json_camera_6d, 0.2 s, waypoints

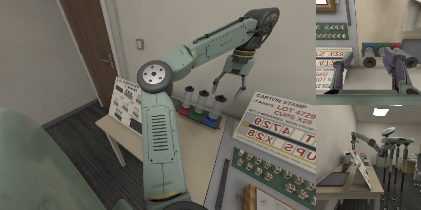R 305 -58 474, 0 79 62, -81 -36 46, 80. Base. Head 36 38. Camera 573, 0 -79 -62
{"arm": {"position": [0.305, -0.058, 0.474], "rotation": [-0.583, 0.501, -0.639, -0.813, -0.359, 0.459], "gripper": 0.080}, "base": [0.000, 0.000, 0.000], "head": [0.628, 0.664]}

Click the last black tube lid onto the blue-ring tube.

{"done": true}
